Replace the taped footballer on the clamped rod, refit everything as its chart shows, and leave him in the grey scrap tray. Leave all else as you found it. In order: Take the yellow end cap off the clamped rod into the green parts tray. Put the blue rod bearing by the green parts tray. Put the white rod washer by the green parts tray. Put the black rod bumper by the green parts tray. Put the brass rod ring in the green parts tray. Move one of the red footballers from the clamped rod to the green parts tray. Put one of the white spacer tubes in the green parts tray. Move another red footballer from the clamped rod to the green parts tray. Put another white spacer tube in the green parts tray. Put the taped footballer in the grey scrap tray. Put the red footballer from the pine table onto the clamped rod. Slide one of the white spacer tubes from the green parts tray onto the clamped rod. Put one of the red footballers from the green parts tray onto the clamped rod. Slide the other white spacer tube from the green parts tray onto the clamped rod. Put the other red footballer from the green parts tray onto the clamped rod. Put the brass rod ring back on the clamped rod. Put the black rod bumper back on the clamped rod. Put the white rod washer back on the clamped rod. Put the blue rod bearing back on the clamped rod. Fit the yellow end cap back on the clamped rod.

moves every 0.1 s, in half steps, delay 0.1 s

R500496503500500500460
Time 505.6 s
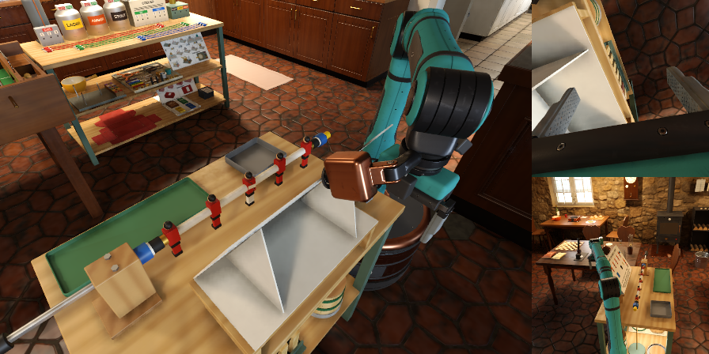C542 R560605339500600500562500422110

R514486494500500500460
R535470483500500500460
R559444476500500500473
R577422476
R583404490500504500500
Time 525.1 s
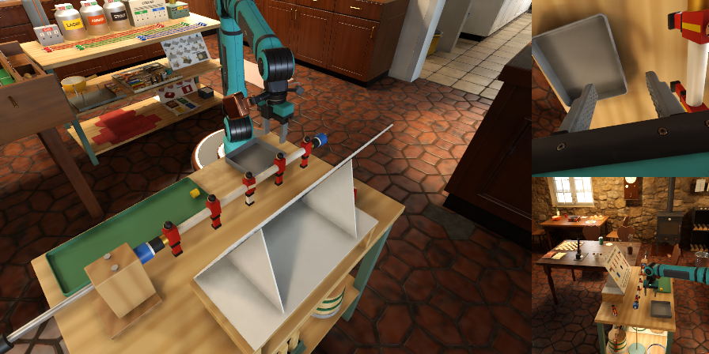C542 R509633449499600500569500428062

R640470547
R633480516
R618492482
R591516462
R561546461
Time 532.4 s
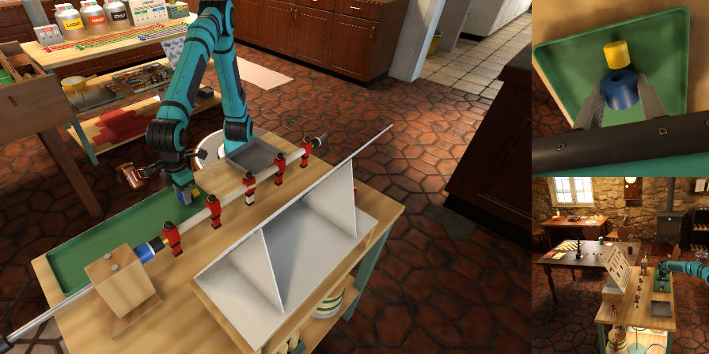C542 R436665410500600500570500428039

hold
hold
hold
R501478501
R501446501
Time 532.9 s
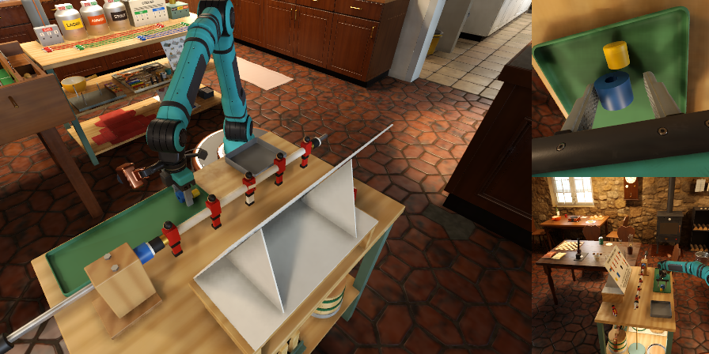C542 R436665410500600500570500428057

R511410505
R532388513
R562390525
R593408535
R617430545
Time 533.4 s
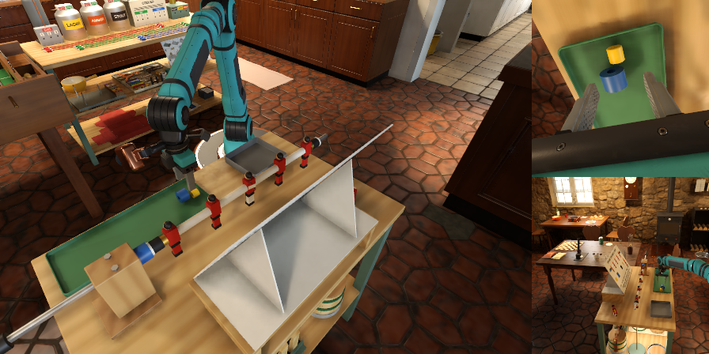C542 R441648412500600500570500428057

R632448550
R637458552
R639462554
R639462554
R639464554
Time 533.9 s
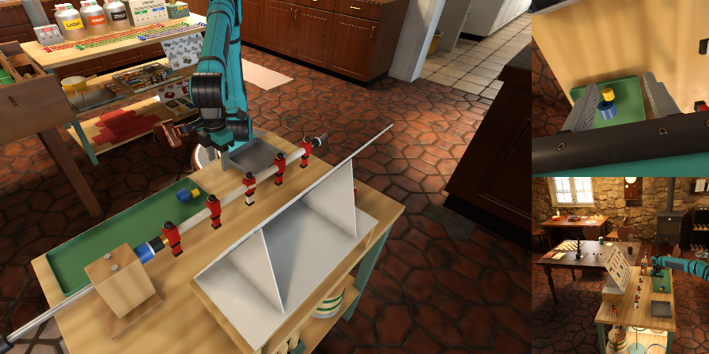C542 R467638421499600500569500428057

R639462554
R639462554
R639462554
R640462552
R639464554
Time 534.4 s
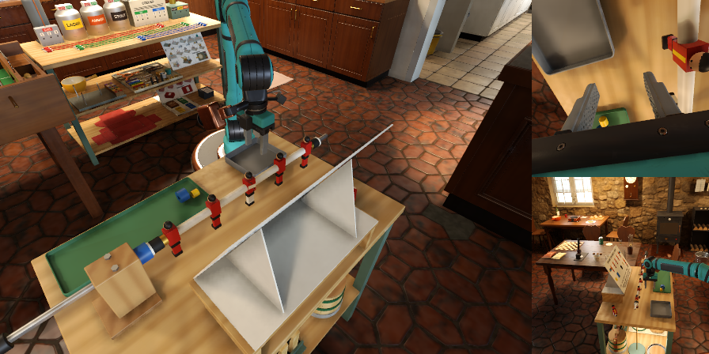C542 R495631431499600500569500428057

R639464554
R639464554
R639462554
R636466551
R632470550
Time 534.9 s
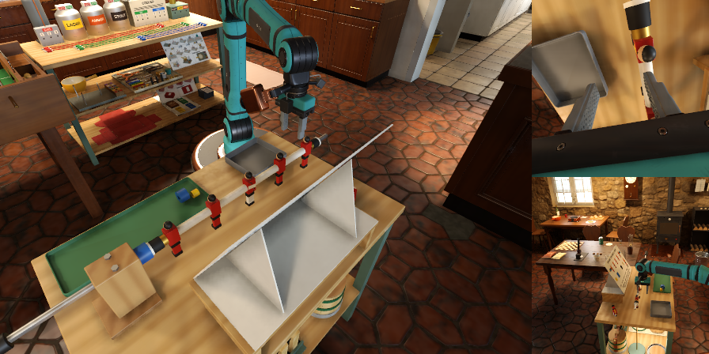C542 R523624442499600500569500428057

R615494545
R587528536
R556562522
R527586512
R510588504
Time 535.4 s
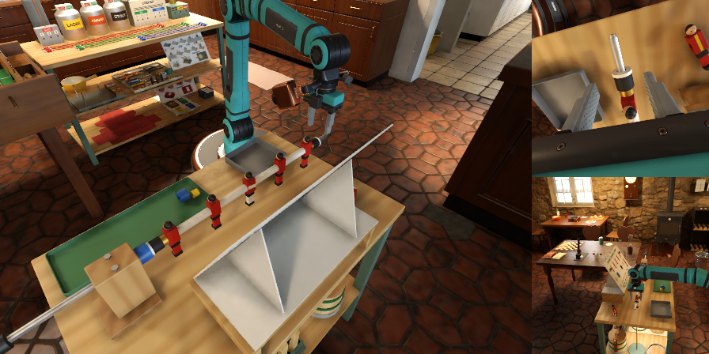C542 R542627449499600500570500428057

R501576501
R500552503499500499500
R497528503
hold
hold
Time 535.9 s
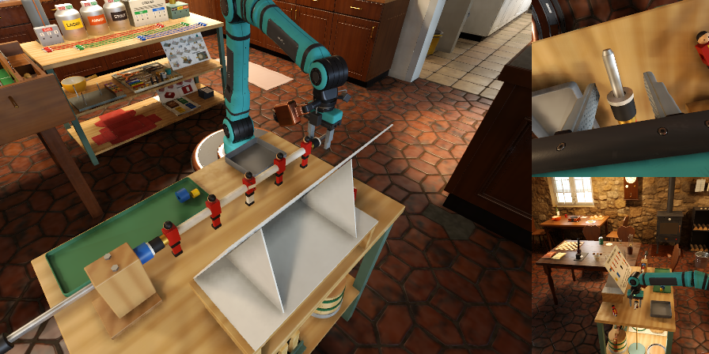C542 R543640449500600500570500428057

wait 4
R496498502
hold
hold
R497496503
hold
hold
R499498501500500500461
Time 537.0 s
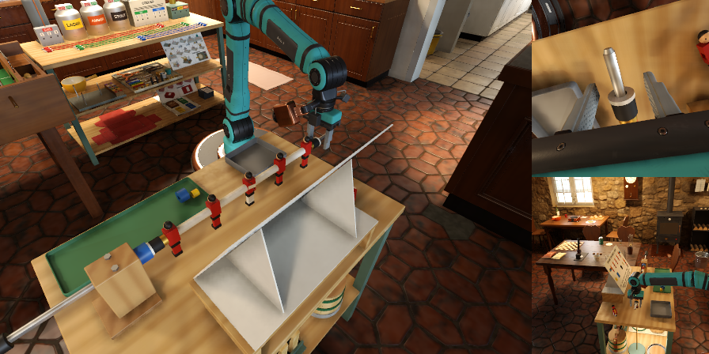C542 R542640449500600500570500428057

R499498501
hold
hold
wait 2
R510496515
R535498539
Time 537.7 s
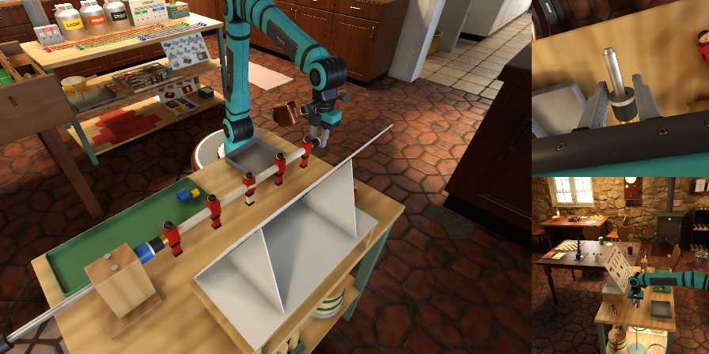C542 R542640449500600500570500428031

R563498567
R583498589
R574496597
R543496595
R488498585
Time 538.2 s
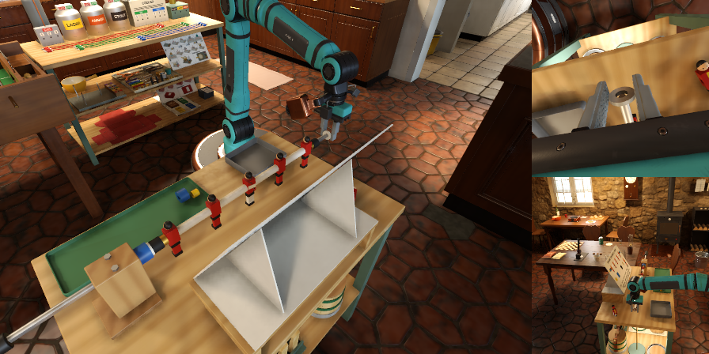C542 R554640461500600499569500428031

R433500571
R394504540
R371506500
R364510460
R365512433
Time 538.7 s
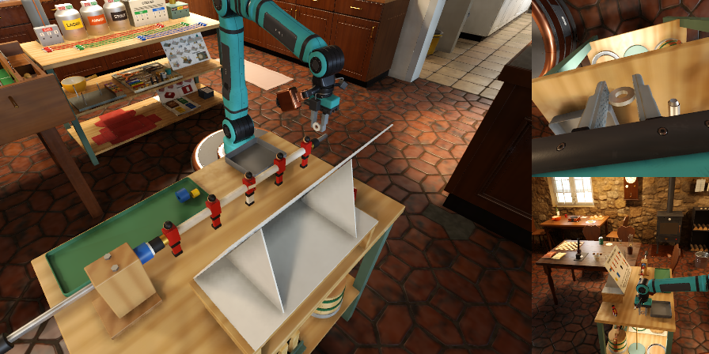C542 R543641472501600500570499428031

R366512421
R369512415
R370512413
R370512413
R370512413
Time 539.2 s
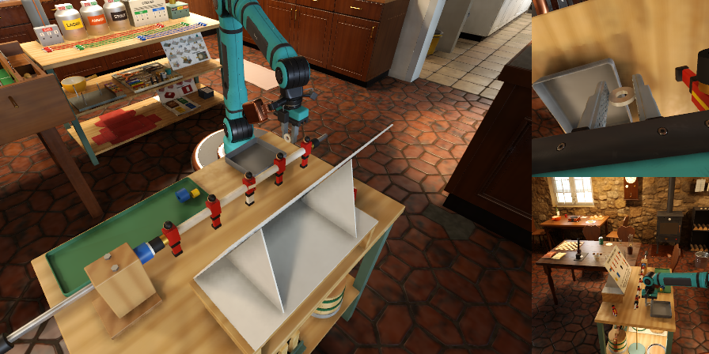C542 R517644458501600501570500428031

R369514412
R369514412
R369512412
R369512412
R370514413
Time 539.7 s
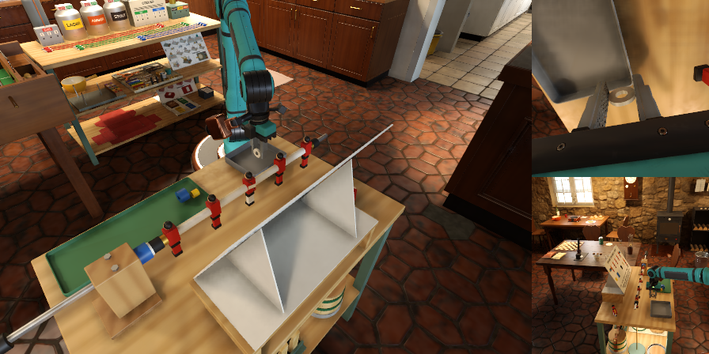C542 R492647441501600500570500428031

R370514413
R370514413
R370512411
R370512411
R370514411
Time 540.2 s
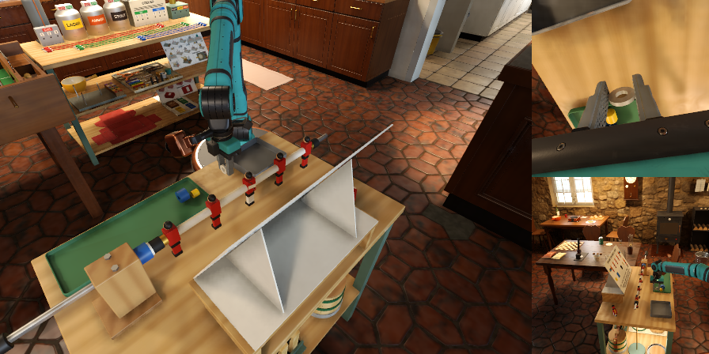C542 R466650423501600500570500428031

R369514412
R370514413
R370514413
R371514412
R371514412
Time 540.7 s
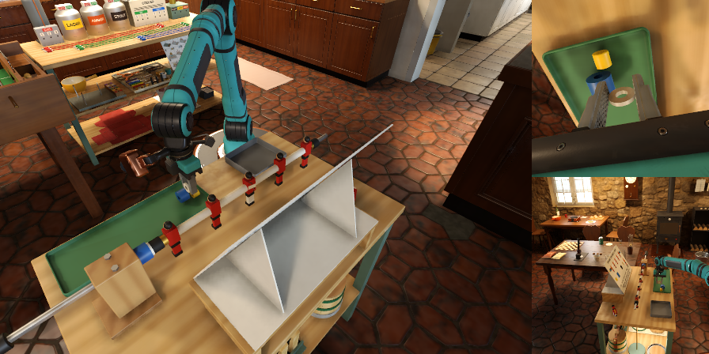C542 R440653406501600500570500428031

R376516416
R383520420
R402530435
R426544450
R452552469
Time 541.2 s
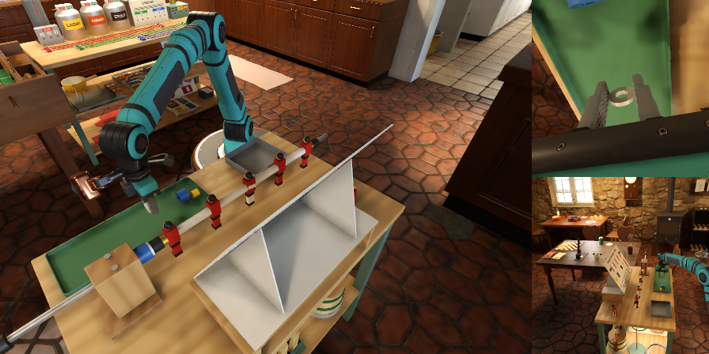C542 R416657390501600500570500428031

R475550482
R490540493
hold
hold
hold
